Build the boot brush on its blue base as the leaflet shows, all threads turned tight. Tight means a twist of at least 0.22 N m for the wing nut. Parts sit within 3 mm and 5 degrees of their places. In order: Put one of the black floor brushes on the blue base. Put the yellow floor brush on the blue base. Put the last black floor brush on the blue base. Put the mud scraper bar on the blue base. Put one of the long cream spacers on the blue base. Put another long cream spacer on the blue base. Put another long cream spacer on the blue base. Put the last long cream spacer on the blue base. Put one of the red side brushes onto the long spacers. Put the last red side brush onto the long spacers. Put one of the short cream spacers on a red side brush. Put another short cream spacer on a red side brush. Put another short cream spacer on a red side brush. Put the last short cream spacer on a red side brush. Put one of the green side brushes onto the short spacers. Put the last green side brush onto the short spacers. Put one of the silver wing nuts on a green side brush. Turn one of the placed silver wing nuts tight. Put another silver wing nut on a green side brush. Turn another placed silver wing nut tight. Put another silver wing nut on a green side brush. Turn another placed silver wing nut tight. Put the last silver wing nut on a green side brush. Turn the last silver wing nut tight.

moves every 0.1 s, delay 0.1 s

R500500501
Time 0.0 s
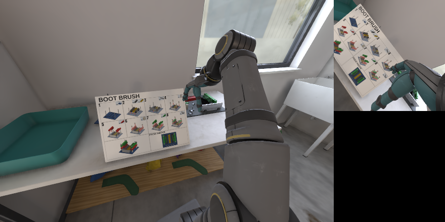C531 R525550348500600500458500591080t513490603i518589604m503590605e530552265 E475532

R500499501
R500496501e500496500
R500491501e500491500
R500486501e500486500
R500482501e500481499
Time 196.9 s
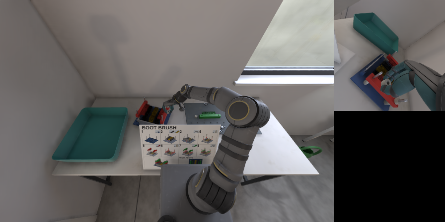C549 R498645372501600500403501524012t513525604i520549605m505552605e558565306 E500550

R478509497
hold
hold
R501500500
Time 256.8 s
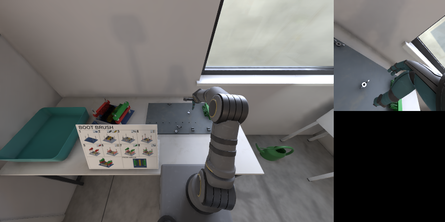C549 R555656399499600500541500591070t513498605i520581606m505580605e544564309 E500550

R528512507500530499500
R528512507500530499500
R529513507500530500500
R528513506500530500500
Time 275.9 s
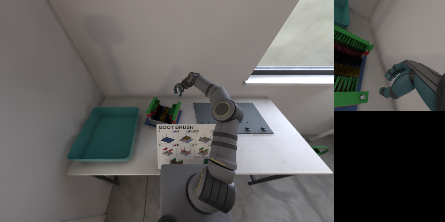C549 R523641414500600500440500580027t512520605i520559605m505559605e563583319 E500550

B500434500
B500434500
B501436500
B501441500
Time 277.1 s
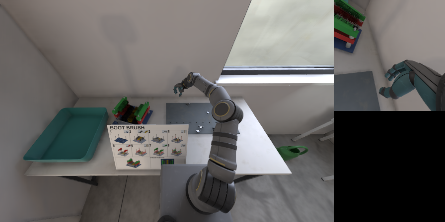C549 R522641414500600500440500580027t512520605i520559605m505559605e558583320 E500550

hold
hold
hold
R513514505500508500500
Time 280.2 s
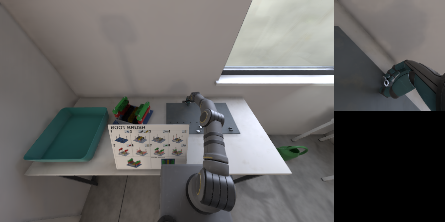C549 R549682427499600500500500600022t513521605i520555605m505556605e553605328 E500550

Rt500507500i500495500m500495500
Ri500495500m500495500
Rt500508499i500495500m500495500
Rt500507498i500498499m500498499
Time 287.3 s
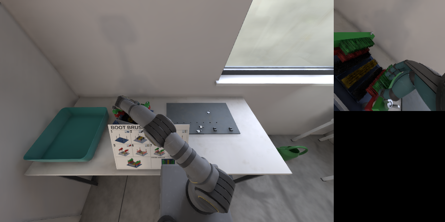C549 R447651381500600500522500598035t512515604i520563605m505564605e496581300 E500550

R522499507
R523500500
R520499494
R516499492
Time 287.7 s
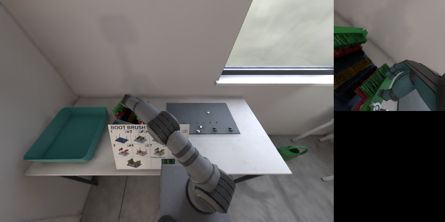C549 R455651384500600500521500598037t512514604i520564605m505564605e499578301 E500550

R510499494
hold
hold
hold
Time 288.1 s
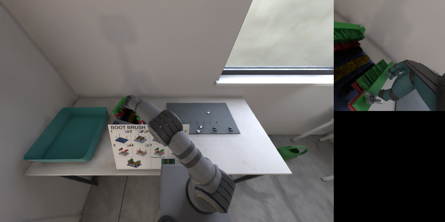C549 R458651382500600500521500598037t512514604i520564605m505564605e500574298 E500550

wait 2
R503500495500496500500
R504500489500493500500
R501499484500491500500
R497500483500490500500
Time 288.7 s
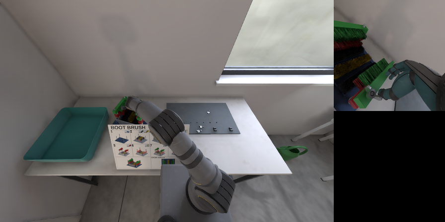C549 R459651379500600500516500599035t513516604i520564605m505564605e501572297 E500550

R490500485500490500500
R486499489500491500500
R483499494500491500500t500496500
R482499499500491500500t501496500
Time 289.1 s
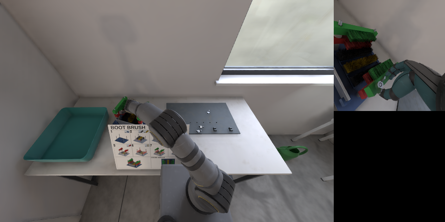C549 R455651374500600500504500600035t511516604i520564605m505564605e502569295 E500550

R483500505500490500500
R485500511500491500500t504498500
R490499515500491501500
R495499517500491501500t505502500
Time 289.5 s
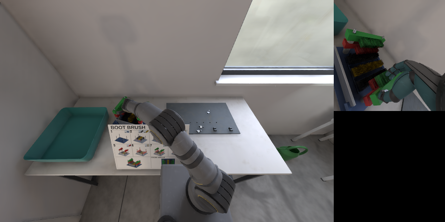C549 R448651376501600500491500600041t510510604i520564605m505564605e501571297 E500550

R502499517500490501500t504505500
R507500515500491500500t503506500
R512500512500491500500t501508500
R515500507500491500500t499508500
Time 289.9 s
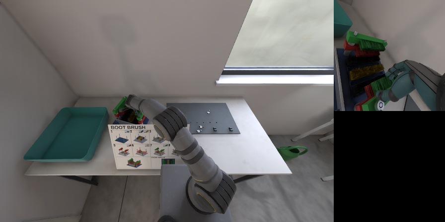C549 R449651382500600500478500598040t517511604i520564605m505564605e505573303 E500550

R517500501500490500500t497507500
R517499495500490500500t496505500
R514500489500491500500t495502500
R509500485500491500500t494499500
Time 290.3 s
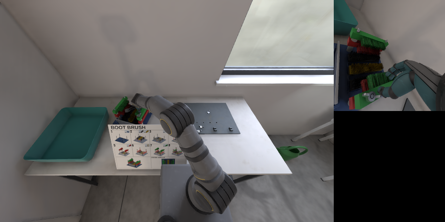C549 R454651382500600500468500595032t516520604i520564605m505564605e509570303 E500550

R503501482500491500500t495496500
R498500482500490500500t496495500
R492500484499490500500t498493500
R487500487499490500500t500493501
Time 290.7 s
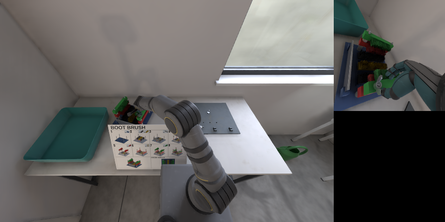C549 R454651376500600500456500590032t510519604i520564605m505564605e512566301 E500550

R483500492500491500500t502493501
R482500498500491500500
R483499504500491501500t505497500
R485499509500491501500t506500500
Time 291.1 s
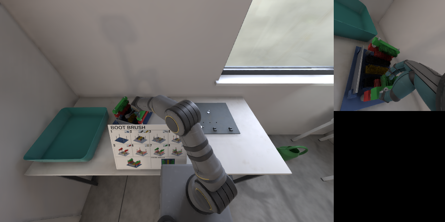C549 R448651374501600500446500584041t508511605i520564605m505564605e513567303 E500550

R490499513500491500500t506503500
R495500515500491500500t505506500
R502500516500491500500t503508500
R507500515500490501500t501509500
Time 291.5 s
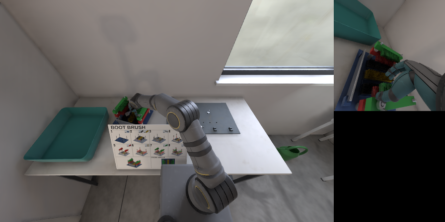C549 R444652378501600500436501577043t515508605i520564605m505564605e514572309 E500550

R513499512500490501500t499509499
R516499507500491500500t497507499
R518499500500491500500
R517500494500490500500t495501500
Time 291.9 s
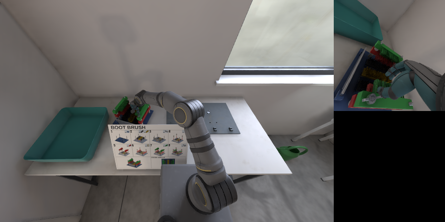C549 R448651381500600500427500569033t517519604i520564605m505564605e520575314 E500550

R515501489500490500500t494498500
R511501485500490500500t495496501
R505501482500491500500t496494501
R498500481500491500500t498493501
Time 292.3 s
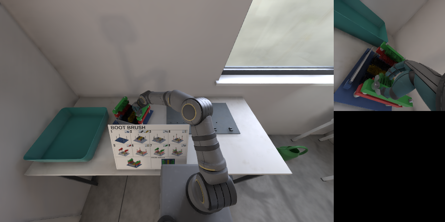C549 R452651377500600500419500559031t511520604i520564605m505564605e527573315 E500550

R492500483500491500500t500493500
R488500486499490500500t502494500
R485500491499490500500
R483500496500491500500t505498501
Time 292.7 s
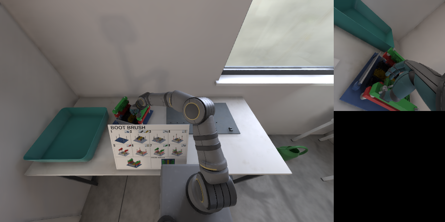C549 R449652371501600500413500548039t507513604i520564605m505564605e529573315 E500550

R483499502500491500500t507500501
R485499507500491500500t507504501
R489499512500491501500t506507500
R494500515500491501500t503509500
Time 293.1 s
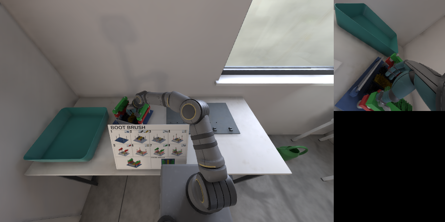C549 R443652372501600500407501538045t514507605i520564605m505564605e527579318 E500550

R502500515500490500500t500510499
R508500514500490500500t498509499
R514500511500491500500t496507499
R517500507500491500500t495504500
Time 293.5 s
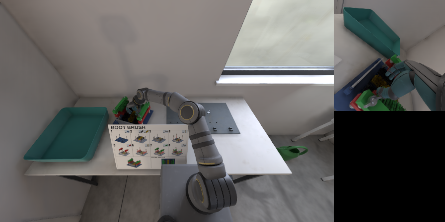C549 R443652377500600500403500526034t518517604i520564605m505564605e526586322 E500550

R519500501500491500500t494501500
R518500495500490500500t494497500e519502504
R515500489500490500500t495494500
R511500484500490500500t497493501
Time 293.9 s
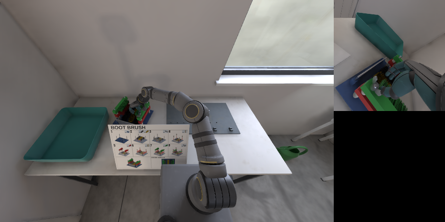C549 R449652376500600500401500514029t512522603i520564605m505564605e531588324 E500550

R505500482500491500500t499492501
R500500481500491500500t501493501
R494500483500491500500t503494500
R489500486500491500500t504496500
